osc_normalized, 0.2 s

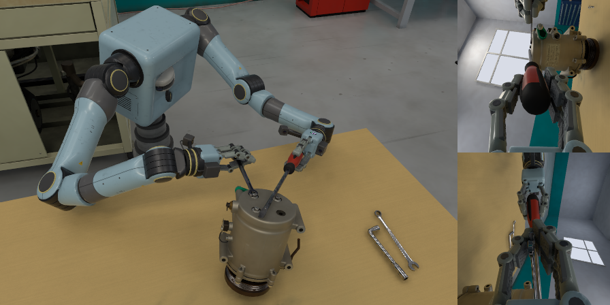R 567 -289 194, 60 76 -25, 10 25 96, 0. L 661 -199 160, -5 -97 23, -5 -23 -97, 30. Camera 851 -938 824, -35 67 -65, 88 47 1

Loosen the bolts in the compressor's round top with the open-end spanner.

[-0.007, -0.006, 0.002, 0.036, 0.036, 0.004, 1.00, 0.000, 0.000, 0.000, 0.000, 0.000, 0.000, 0.98]
